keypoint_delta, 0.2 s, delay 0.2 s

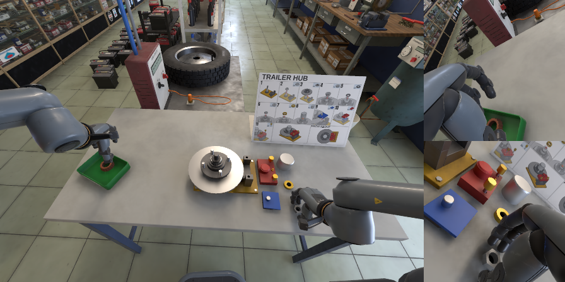R 294 602 220, 0 100 -2, 6 2 100, 37, tips 17 20 123, 26 73 124, 6 74 125, -13 40 67. L -320 442 350, 0 100 1, 29 1 -96, 29, tips 18 -16 108, 27 -78 109, 6 -44 75, -13 -40 66. Head -2 49. Camera 1480, 0 75 66, 100 0 0

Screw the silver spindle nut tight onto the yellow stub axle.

R501502499499500498500499507t500500500i500500500m500500500r500500500 L500500500501500496499500505t500501500i500500500m500500500r500500500
